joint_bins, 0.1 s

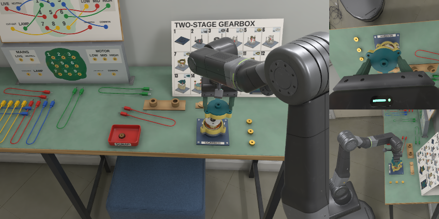R joints -11 30 81 0 69 32, 555 26 127, -1 0 -100, 37 93 -1, 71. Torso joints 405. Base. Camera -88 352 861, 68 -15 -71, -29 -95 -8

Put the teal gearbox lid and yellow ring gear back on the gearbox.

127 129 126 128 129 129 141 128 128 128 128
